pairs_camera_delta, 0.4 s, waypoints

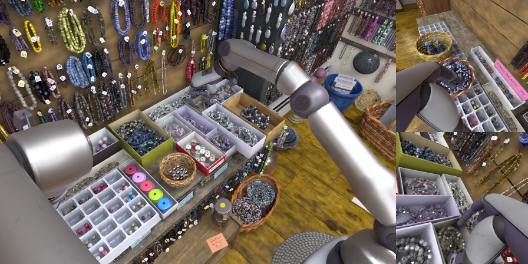R 10 -117 1036, -5 65 76, -100 -10 1, 27, tips 16 16 137, 26 85 138, 6 35 97, -11 30 87. L -288 125 510, -8 17 98, 76 -62 17, 106, tips 17 12 136, 28 -115 137, 5 -116 138, -18 -116 134. Camera 725, 5 -69 -72

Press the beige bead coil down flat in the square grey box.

R: position x=-4 y=-1 z=+0 rotation rx=+0.2 ry=-0.5 rz=+0.5 grip=-19 thumb thumb_x=+1 thumb_y=+14 thumb_z=+0 index index_x=-1 index_y=-15 index_z=+0 middle middle_x=+0 middle_y=+1 middle_z=+2 ring ring_x=+0 ring_y=+0 ring_z=+1 | L: position x=+0 y=+0 z=+0
